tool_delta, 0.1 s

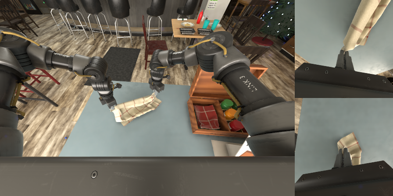R 60 576 455, 0 100 -1, 59 -1 -80, 3. L -224 545 316, -6 100 -5, 60 0 -80, 3. Base. Head 0 54. Camera 661, 0 81 58, 100 0 0

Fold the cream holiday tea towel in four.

R499484518500500500503 L503488515500501500501 B500500500
